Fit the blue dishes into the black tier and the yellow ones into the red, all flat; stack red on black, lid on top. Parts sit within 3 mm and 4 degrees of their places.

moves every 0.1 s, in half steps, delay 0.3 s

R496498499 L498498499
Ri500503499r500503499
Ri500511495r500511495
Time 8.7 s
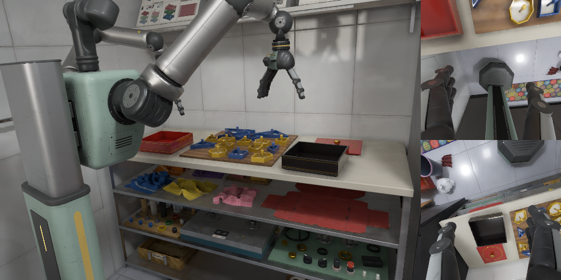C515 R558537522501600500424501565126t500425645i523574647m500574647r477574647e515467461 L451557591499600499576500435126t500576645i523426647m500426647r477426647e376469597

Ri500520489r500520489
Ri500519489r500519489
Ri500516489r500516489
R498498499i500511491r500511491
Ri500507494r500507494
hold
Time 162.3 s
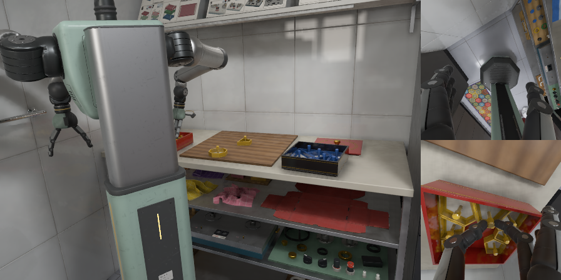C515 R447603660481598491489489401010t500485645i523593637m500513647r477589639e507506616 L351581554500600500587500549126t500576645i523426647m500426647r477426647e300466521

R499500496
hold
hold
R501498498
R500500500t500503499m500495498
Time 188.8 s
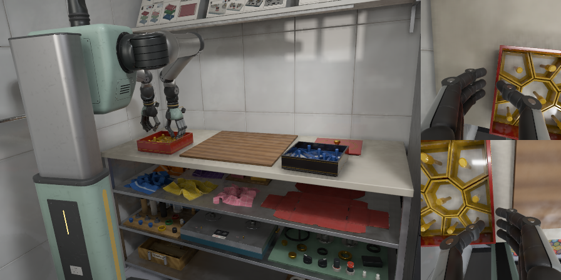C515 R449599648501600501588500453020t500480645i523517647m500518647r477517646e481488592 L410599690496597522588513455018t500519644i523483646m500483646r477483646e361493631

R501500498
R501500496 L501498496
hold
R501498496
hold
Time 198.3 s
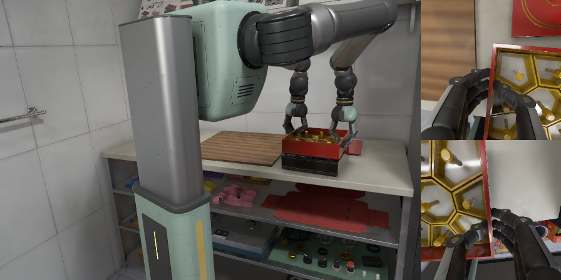C515 R623591539501600500583499445001t500489644i523508647m500508646r477507646e611482474 L588592586498598522584513447001t500511644i523492647m500492646r477492646e522490576

R496500499500500500500
hold
R498496499
R498500499t500513494i500492497m500493497r500492497 L499498497t500488494i500508496m500507497r500508496
Rt500505498i500497499m500497499r500497499 Lt500496498i500503499m500502499r500503499
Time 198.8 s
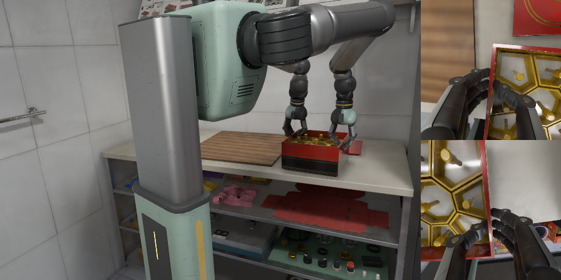C515 R623593539501600500583499445001t500489644i523508647m500508647r477507646e611484475 L588594586498598522584513447001t500511644i523492647m500492646r477492646e523491576

Rt500499500i500501500m500501500r500501500 Lt500501500i500499500m500499500r500499500
hold
Rt500499500i500501500m500501500r500501500 Lt500501500i500499500r500499500
Rm500501500r500501500 Lt500501500m500500499
R497498497t500497500i500503500m500503500r500503500 Lt500503500i500498500m500498500r500498500
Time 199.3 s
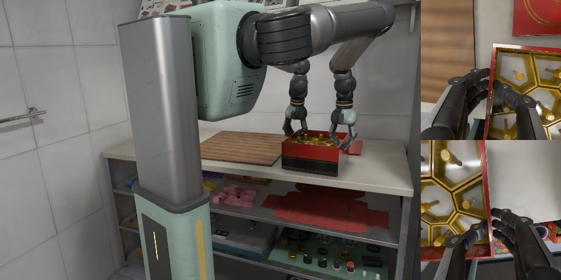C515 R623593539501600500583499445003t500488645i523509647m500509647r477509647e611484475 L588594586498598522584513447004t500512644i523491647m500491647r477491647e523491576

Rt500493500i500509500m500508500r500508500 Lt500507500i500492499m500492499r500492499
Rt500493500 Li500492499m500491499r500492499
R499498497t500496500i500505500 Lt500504501i500495500m500495500r500495500
Li500498500
hold
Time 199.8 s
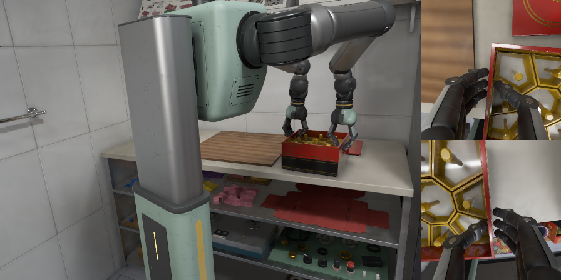C515 R623593539501600500583499445013t500483645i523514647m500514647r477514647e611484475 L589594586499598522584513447012t500516644i523486647m500486646r477486646e523491576

R499494497 L496496499
R498474499 L496478499
R498452499 L496456499
R497444497 L494436498498500499500
R497448497 L486426497494502500500e484450509
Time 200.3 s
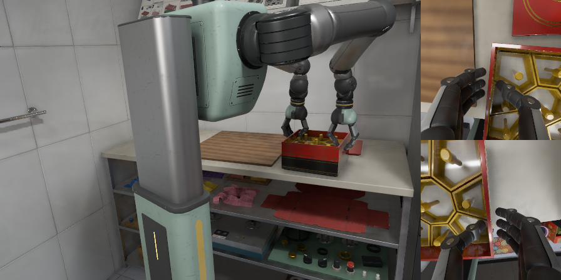C515 R623591539501600500583499445019t500481645i523517647m500518647r477517647e611482475 L588593586499598522584513447019t500519645i523482646m500482646r477482647e522490576

R496468499 L460430500487506500500e458440529
R498488499 L427446501480508501500e431450550
L408470501478510501500e412474562
L404486500478510501500
L422496497483508500500
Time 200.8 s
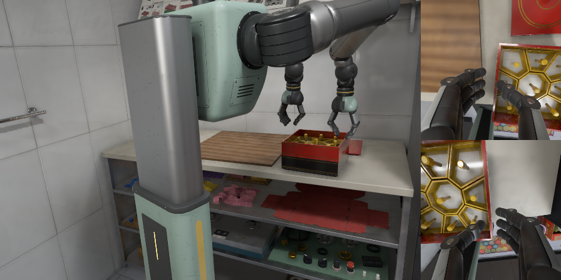C515 R623581539501600500583500445019t500481645i523517647m500518647r477517647e611476473 L583577586500599516582509444019t500519645i523482646m500482646r477482647e516479580

L448498498487504500500
L474498497
L492498497497502501500
hold
hold
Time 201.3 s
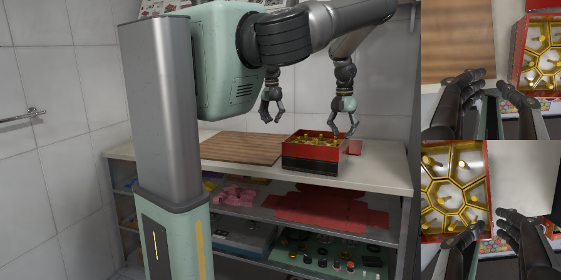C515 R623581540501600500583499445019t500481645i523517647m500518647r477517647e611476473 L563574586501600500579499438019t500519645i523482646m500482646r477482647e493475594

hold
B503502508
B508507521
B513511535
B518516547
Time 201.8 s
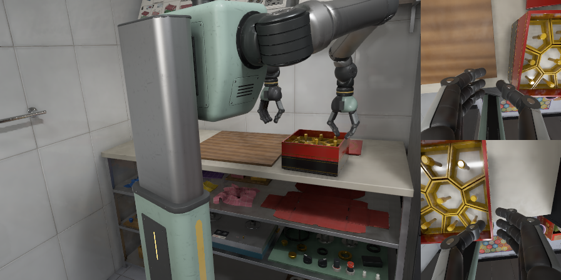C515 R623581541501600500584500445019t500481645i523517647m500518647r477518647e611476475 L562574586500600500579500438019t500519645i523482646m500482646r477482647e492475594

R494500506498500499500 B522519558
B525522567
B526523570
B526524572
B525523570
